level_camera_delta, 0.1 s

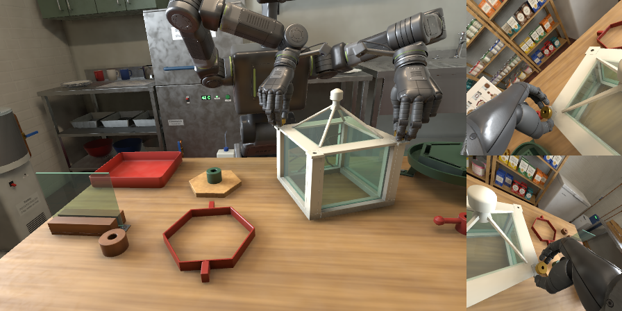R 117 211 732, 0 100 0, -57 0 -82, 31, tips 15 24 125, 24 70 126, 7 70 126, -10 40 66, -22 39 59. L 356 212 573, 0 100 0, 22 0 97, 31, tips 15 -24 124, 24 -70 125, 6 -69 125, -10 -40 64, -22 -40 56. Base. Camera 399, -3 39 92, 100 7 0

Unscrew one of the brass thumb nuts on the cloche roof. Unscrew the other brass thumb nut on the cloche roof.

R501500500500554500501t500500500i500501500m500499500r500500500l500500500 L501500499500546501499t500500500i500500500m500500499r500500502l500500502 B500500500
